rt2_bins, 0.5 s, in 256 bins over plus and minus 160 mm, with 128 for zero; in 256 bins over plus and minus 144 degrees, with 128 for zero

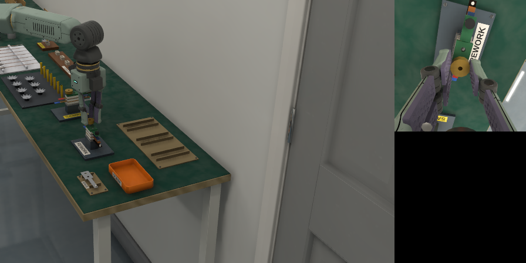R 645 -70 102, 0 0 -100, -99 -14 0, 22. Camera -10 -1458 867, 53 71 -47, 82 -58 6

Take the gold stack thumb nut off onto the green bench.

0 145 153 137 128 128 126 220
